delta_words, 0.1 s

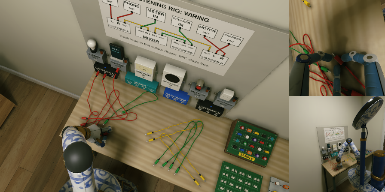R -187 1268 299, 52 83 21, -77 56 -29, 26, tips 0 -21 133, 18 11 133, -18 11 132. Base. Camera 1282, 1 93 38, 100 -1 0

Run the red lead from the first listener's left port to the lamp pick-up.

R right 1 down 9 away 1 close 15t500506500i491495500m509495500 B500500500
